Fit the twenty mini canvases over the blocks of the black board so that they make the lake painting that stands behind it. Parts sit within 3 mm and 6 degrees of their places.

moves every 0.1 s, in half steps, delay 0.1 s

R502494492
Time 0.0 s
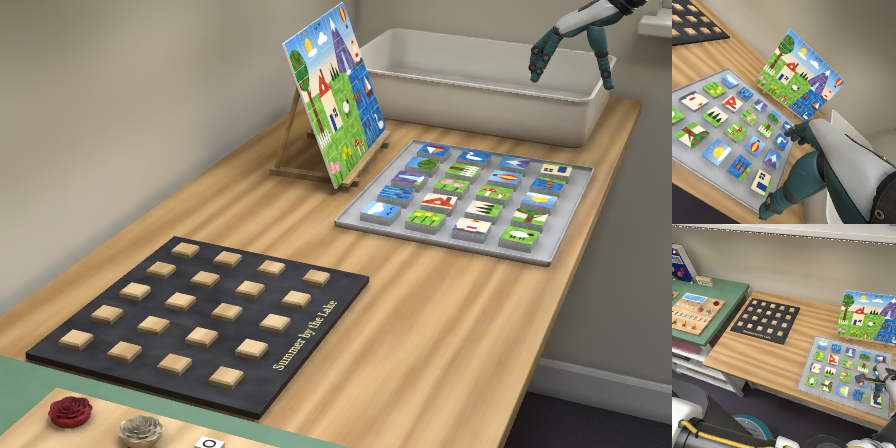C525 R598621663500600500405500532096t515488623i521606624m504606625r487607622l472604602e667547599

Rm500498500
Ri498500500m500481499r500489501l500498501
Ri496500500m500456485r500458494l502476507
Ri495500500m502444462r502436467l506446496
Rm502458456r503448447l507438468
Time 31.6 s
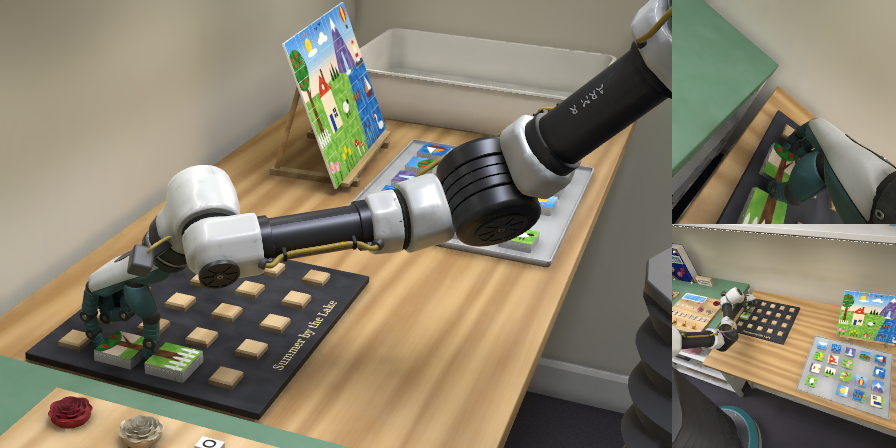C525 R438664519499600500407500538034t515513624i515579625m506545563r490543556l478542551e543609513

hold
R502490500
R502482499
R502470499m500499501r500499501l500499501
R502462499m500499505r500498503l501498503
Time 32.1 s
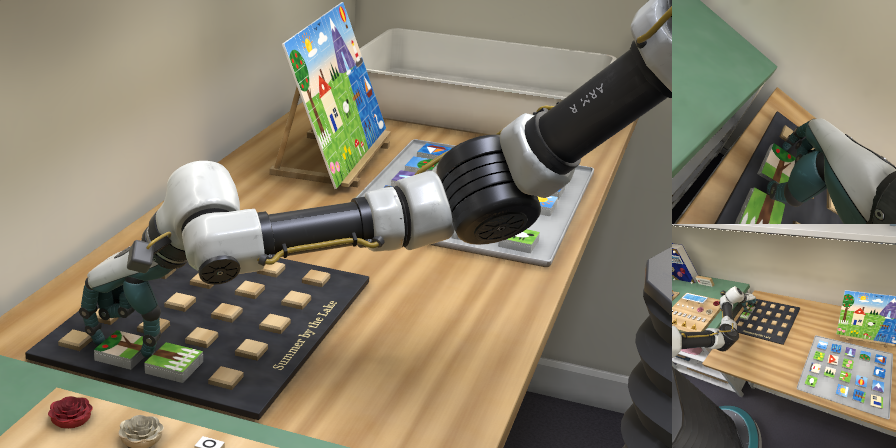C525 R438662519499600500407499538034t515513624i515580625m506545564r490543557l478542551e543609513

R505458503500494500500t500499500i500502500m500500506r500499503l501497504
R513458507500480500500m500500506r500498506l500499505
R522466512500462500500m500499505r500499505
R533480516500442500500m500499504r500499505l500500502
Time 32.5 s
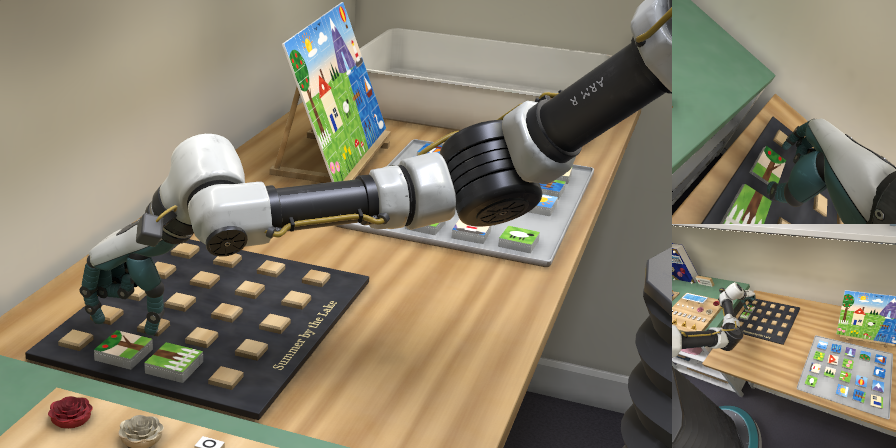C525 R440655520499600500404499529035t515512624i515581625m506544570r490541562l478539556e544606519

R540492520498430500500r500500502l500500502
R544496523498426500500r500500502
R544494523500426500500m500500501
R544496523500430500500l501500501
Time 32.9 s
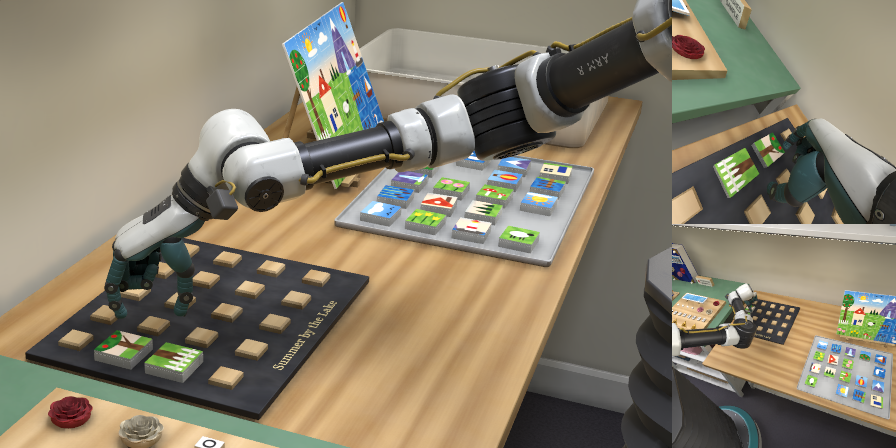C525 R447654524500600500402500482035t515512624i515581625m506543574r490540566l478540558e550595538

R542496523498434500500
R543496525498436500500
R543494525500436500500
R547494526500432500500
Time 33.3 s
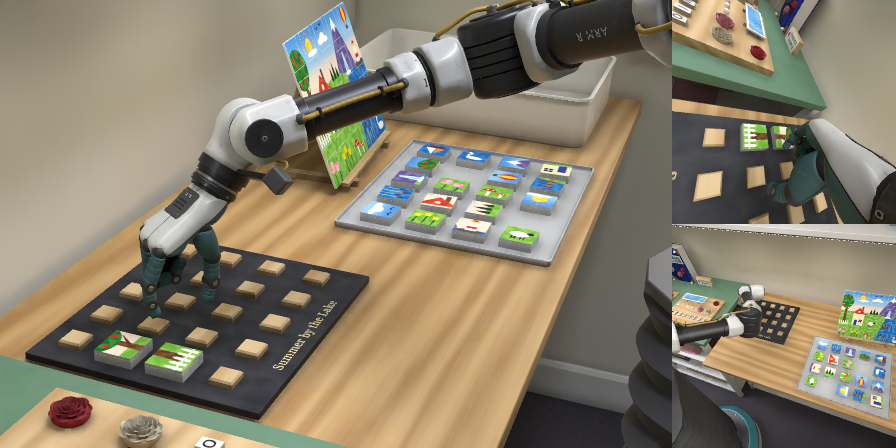C525 R456654529500600500420500440035t515512624i515581625m506543574r490540566l479539559e550579547

R555494528500428500500
R564494532498422500500
R573494538498416500500
R579496540498418500500
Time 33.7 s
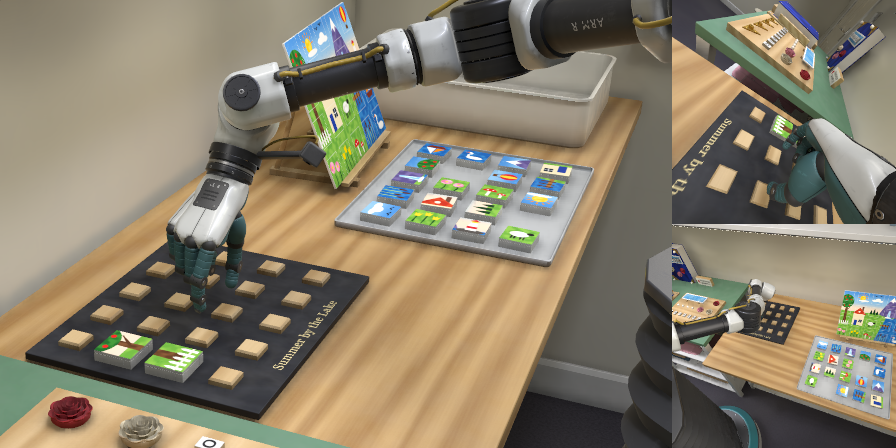C525 R467653536500600500460500408035t515512624i515582625m506543574r490540566l479539559e547575548

R577496539500426500500
R566496533500442498500
R550496523500460498500
R532496512500478498500
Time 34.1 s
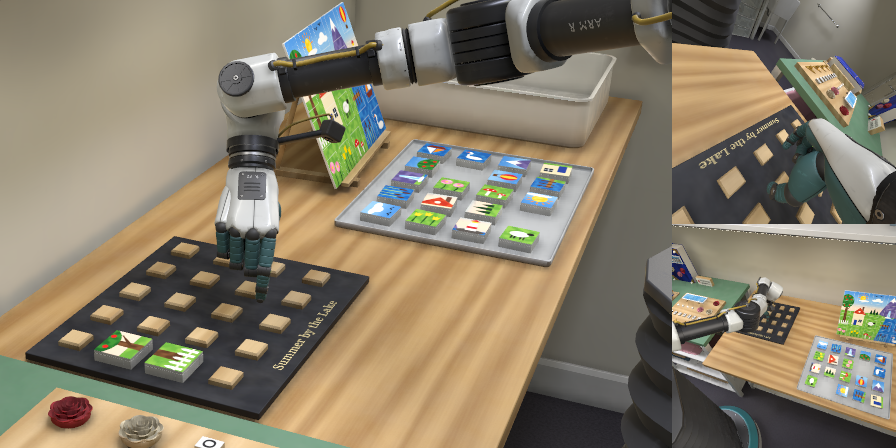C525 R479653544499600500506500400035t515512624i515582625m506543574r490540566l479539559e546576546

R517496506
R508496500500498498500
hold
R503496497
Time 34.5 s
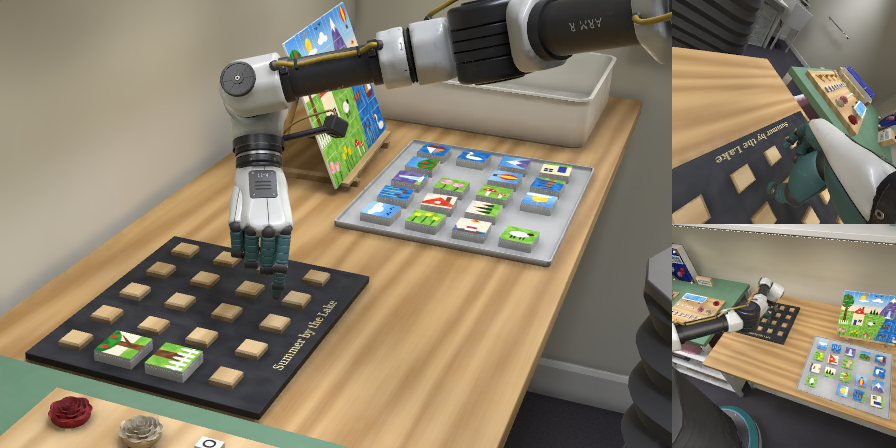C525 R482654545500600500513500401035t515512624i515582625m506543574r490540566l479539559e546575546

hold
hold
B499499498
B495496491
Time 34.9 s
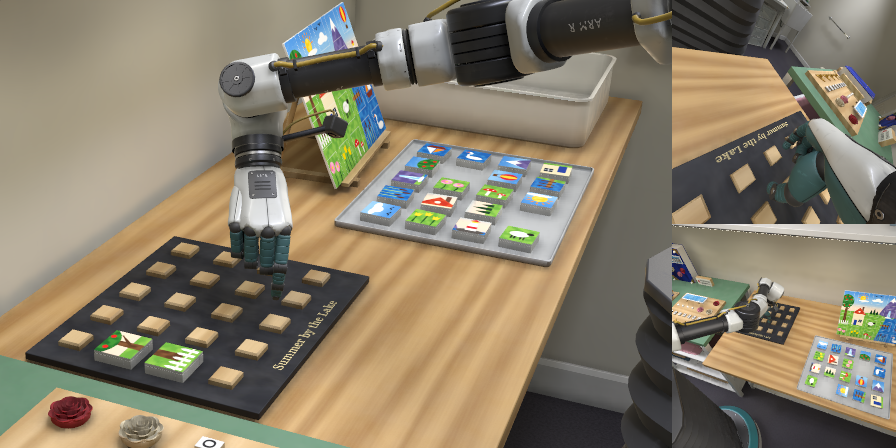C525 R482654545500600500512500401035t515512624i515582625m506543574r490540566l479539559e546576546

B490492482
B485488473
B480484464
B476481457
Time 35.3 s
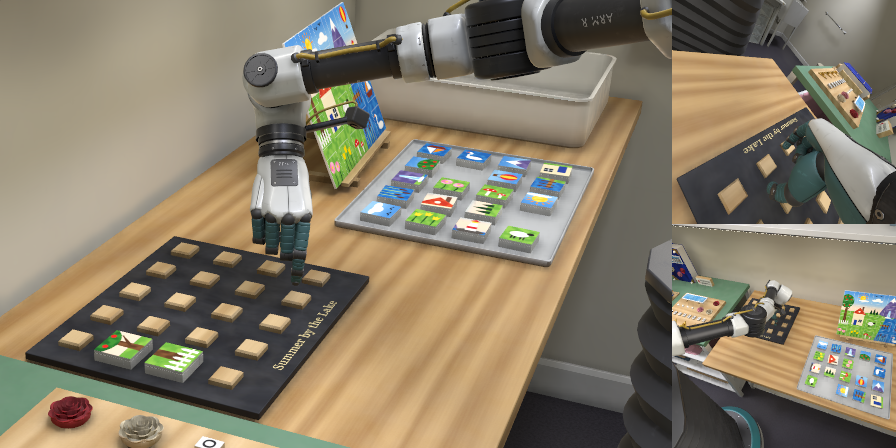C525 R490654558501600500506500400035t515512624i515582625m506543574r490540566l479539559e552576554

B472479452
B469477447
B467476444
B466475441
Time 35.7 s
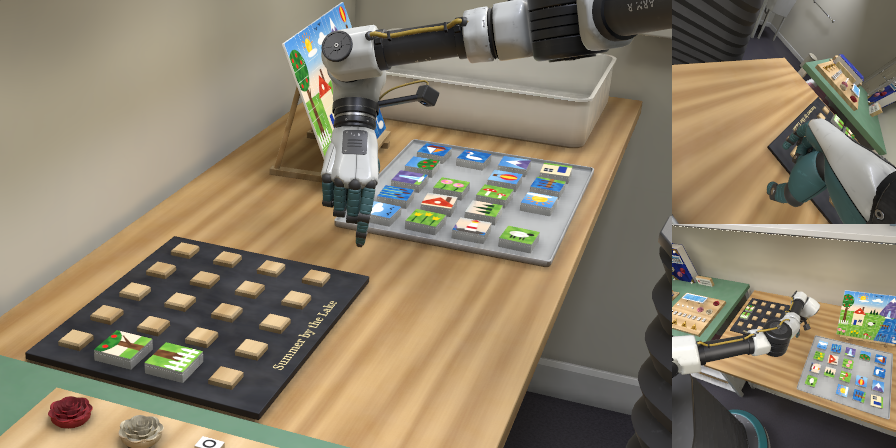C525 R515654589501600500492500400035t515512624i515582625m506543574r490540566l479539559e574576574

B467475441
B467476442
B469477445
B472479450
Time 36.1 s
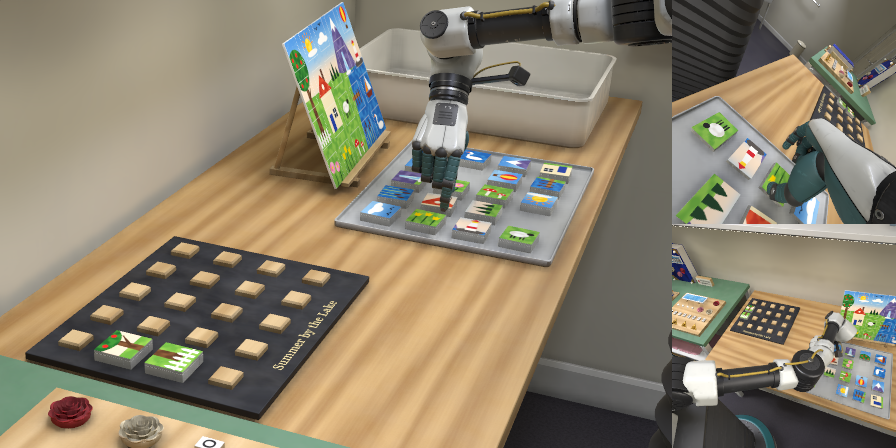C525 R549654620500600499475500403035t515512624i515582625m506543574r490540566l479539559e605576595

B475481455
B478483461
B482486469
B488490479
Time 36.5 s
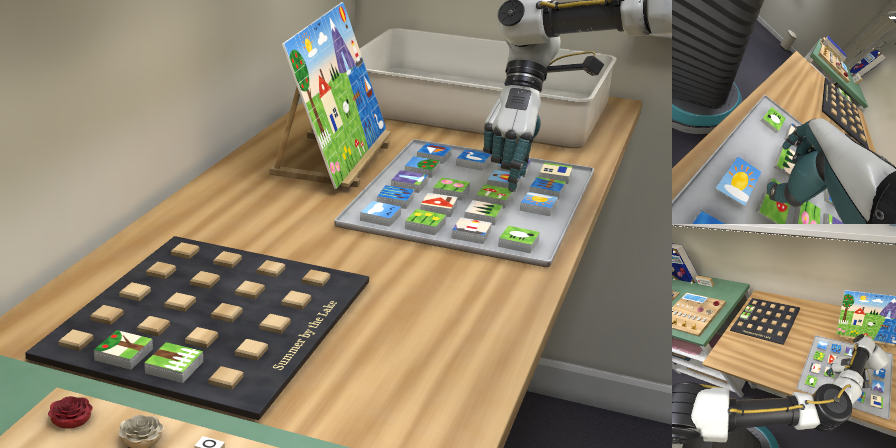C525 R577654638500600499463500407035t515512624i515582625m506543574r490540566l479539559e631576607

B493495488
hold
hold
hold
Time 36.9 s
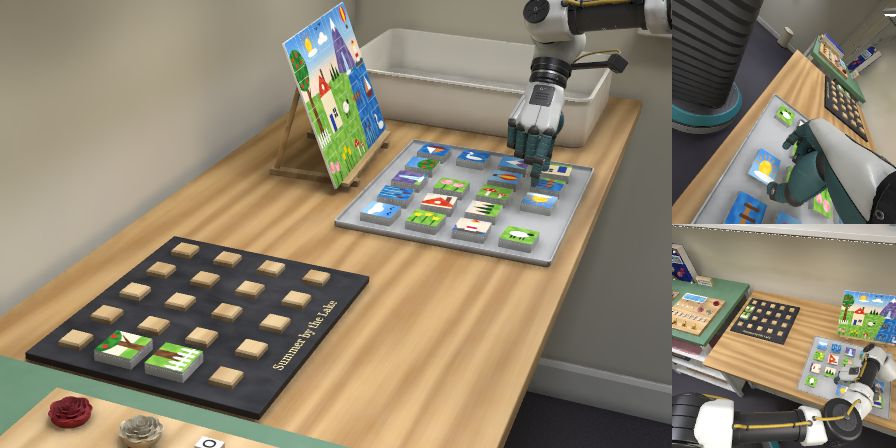C525 R585654642500600500460500408035t515512624i515582625m506543574r490540566l479539559e640576611

hold
hold
hold
hold
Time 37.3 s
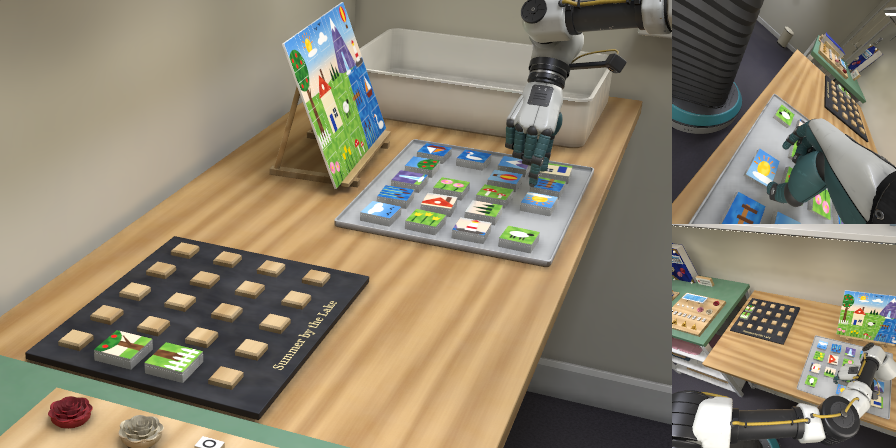C525 R584654642500600500460500408035t515512624i515582625m506543574r490540566l479539559e639576610

hold
R508508492
R513524491
R512538493
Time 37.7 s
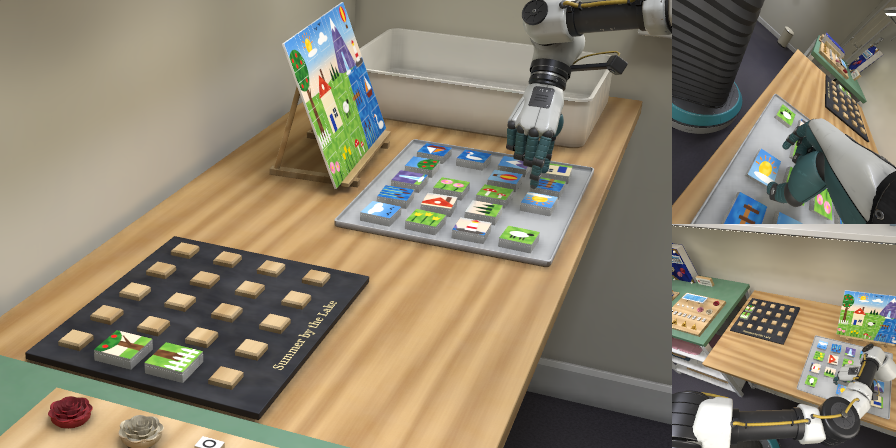C525 R585655642500600500460500408035t515512624i515582625m506543574r490540566l479539559e640576610

R505542495
R501538496
R499530494t501505500i500495500
R501516494
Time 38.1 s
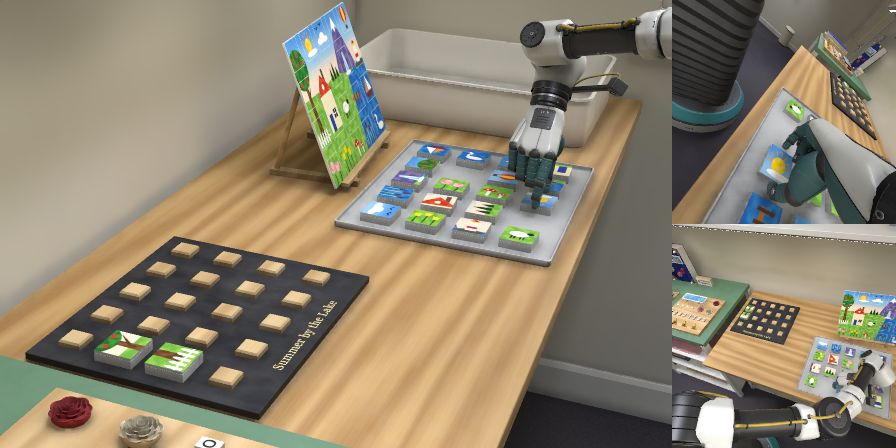C525 R586664642500600499460499408035t515512624i515581625m506543574r490540566l479539559e636583607

R501504494t500505500i500495500
Rt500504500i500495500
R501496496502500500500t501514498i502486498m500500497r500500497l500500498
Rt502524495i503477495
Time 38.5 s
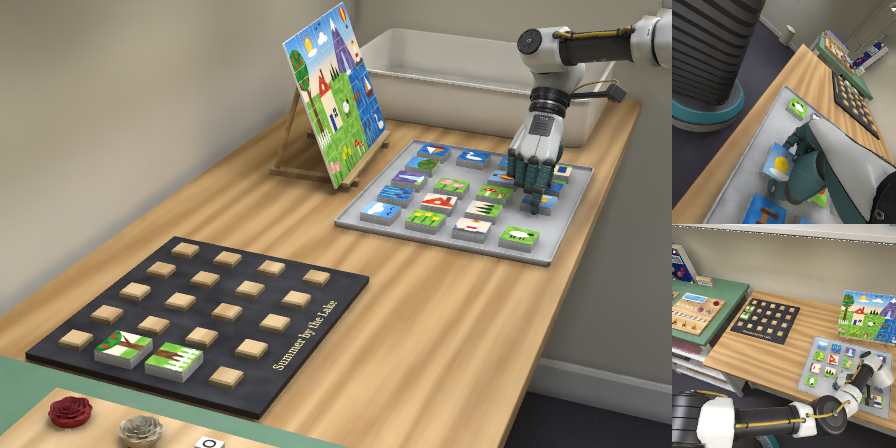C525 R586666641500600500460500408030t515516625i515577626m506543574r490540566l479539559e634586606

Rt501522495i502479495m500500497r500500497l501500497
Rt501520496i501480496m500500497r500500497
Rt501516497i501483497m500500497r500500497l501501498
R503494495t501514498i501486498m500500497r500500497l500500498
R504494493t501512498i502488498m500500497r500500497l500500498
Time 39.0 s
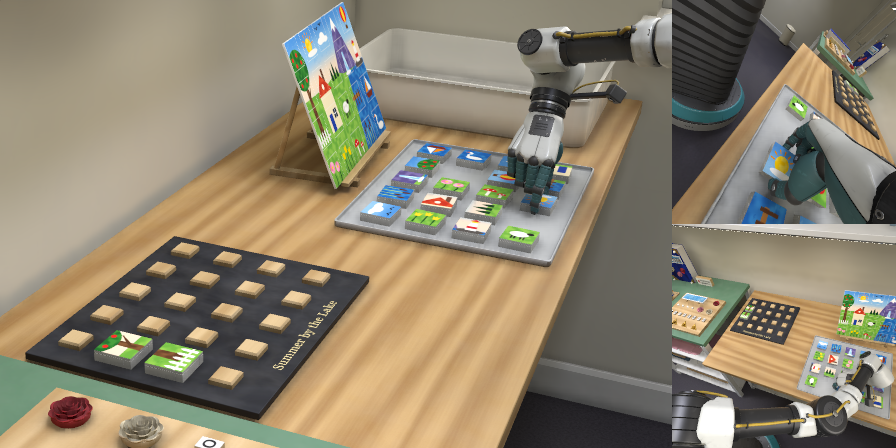C525 R586666641500600500460500408028t515517624i515576625m506544569r490540562l479540555e634586606

Rt501510499i501490499m500500497l500500498
Rt501509499i501491499m500500497r500501497l500501498
Rm500500497l500501498
Rt500508499m500501498
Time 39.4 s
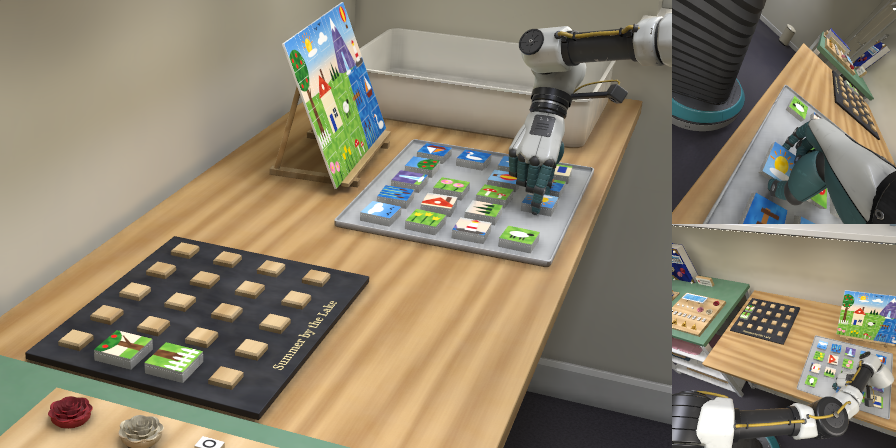C525 R586666641500600500460500408029t515517624i515577625m506544566r490540559l479540553e635585606

Ri501492499r499501499l500501499
R501490496r499502499
R501480496
R501468494i500491499
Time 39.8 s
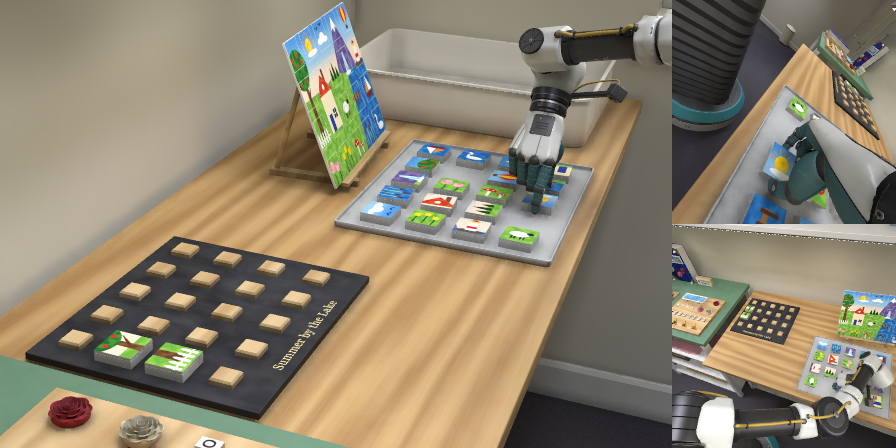C525 R586665641500600500460500408029t515516624i515577625m506544564r490542557l478542551e635585606

R501460494
R503456495
R503452495
R501458494
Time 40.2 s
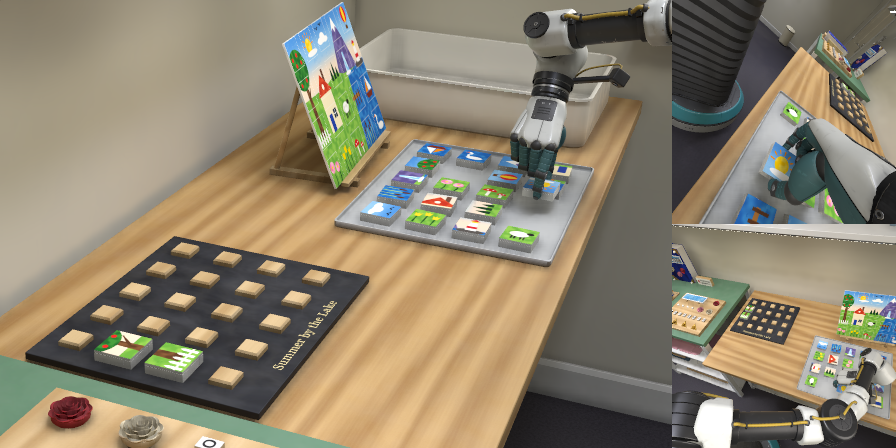C525 R586658641500600500460500408029t515516624i515577625m506545564r490543556l478542551e640579609

R501468494
R502482492
R501490494i501492499r500500501l500500501
Rt500507499m500500501
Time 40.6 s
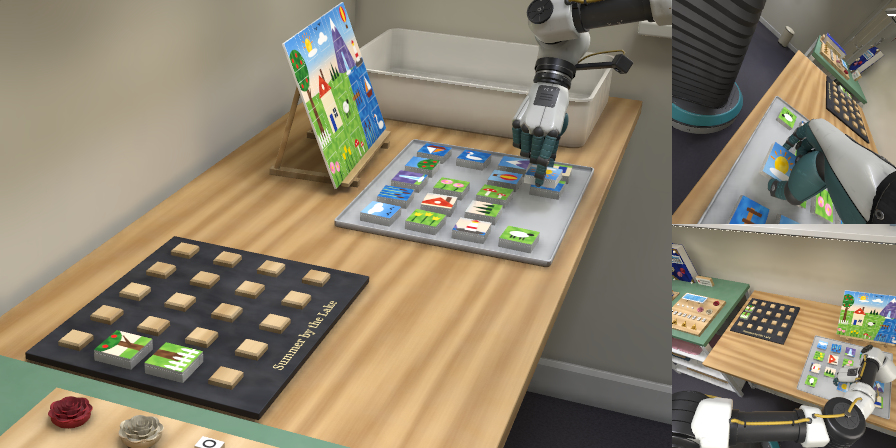C525 R586653641500600500460500408029t515516624i515577625m506545564r490543557l478542551e642571612

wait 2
Rt500509499 B500500502
Ri501491499m500500499r500500499 B501500509
Rt500510499l501500499 B503499520
Rr500501499 B504499531
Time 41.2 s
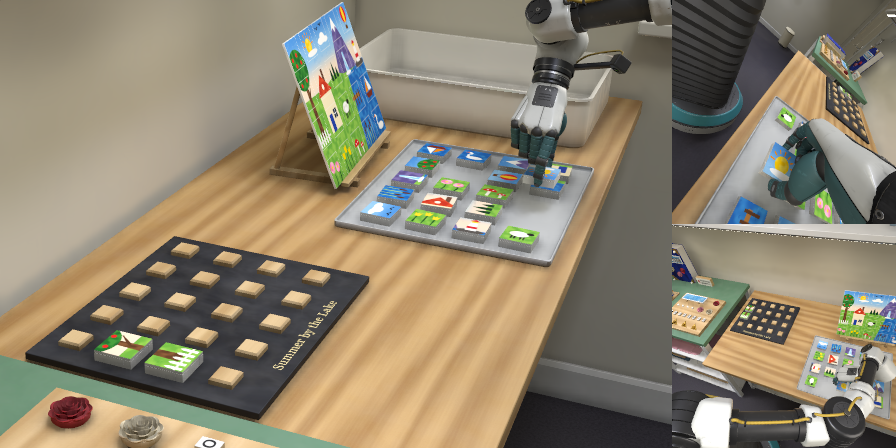C525 R585653640500600500461500408029t515516624i515577625m506545565r490542557l478542552e641571612

Rm500500499r500501499 B505499542
Rt501509499 B506499551
B507498559
R501494496 B508498567
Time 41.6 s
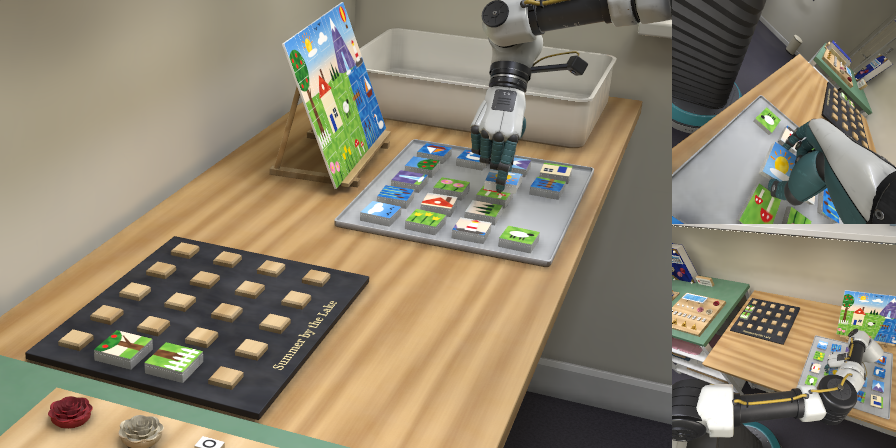C525 R566653632500600500472500404029t514516624i515577625m506545563r490543556l478542551e625572611

B509498573
B509498576
B510498580
B510498581
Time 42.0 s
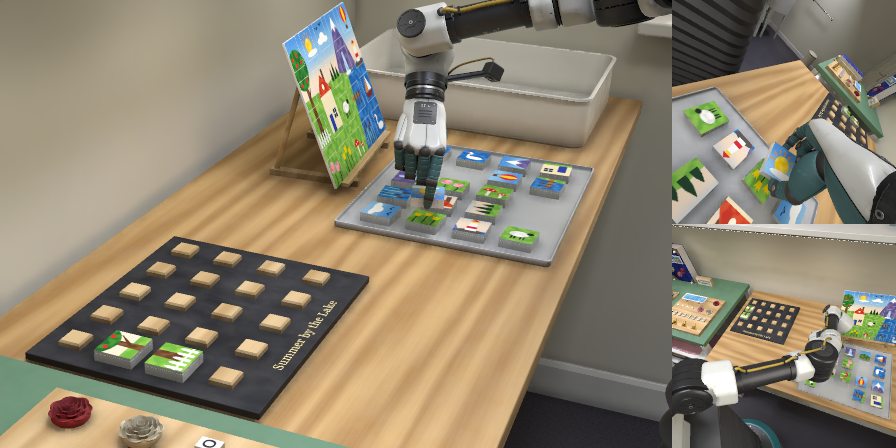C525 R533653613500600500493500400029t515516624i515577625m506545563r490543556l478542551e595571604

B510497583
B510497581
B510498579
B509498574
